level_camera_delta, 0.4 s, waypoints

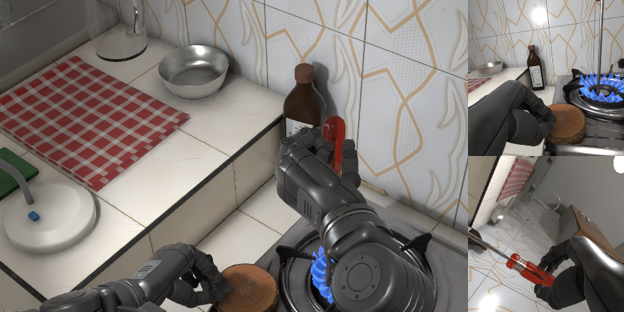R 77 539 599, 39 3 92, -92 -1 39, 17, tips 15 31 124, 24 63 125, 7 63 126, -10 43 56, -22 41 51. L -71 781 584, 63 76 16, -23 38 -90, 0, tips 14 -42 123, 22 -51 126, 4 -50 125, -13 -51 122, -28 -53 109. Base. Camera 812, -4 67 74, 100 6 0

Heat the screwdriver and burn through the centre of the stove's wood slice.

R500500500500500500485t502525491i498488496m499489496 L500504499499500500500t500498499i500502499
